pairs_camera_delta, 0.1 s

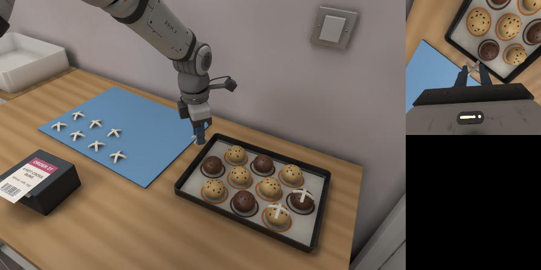R -10 3 746, 6 76 64, 26 61 -75, 27. Base. Camera 558, 4 -78 -63

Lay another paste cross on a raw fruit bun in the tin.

position x=+57 y=+11 z=-10 rotation rx=+0.2 ry=-0.1 rz=-1.4 grip=-3 | base forward=+0 left=+0 turn_left=+0.0
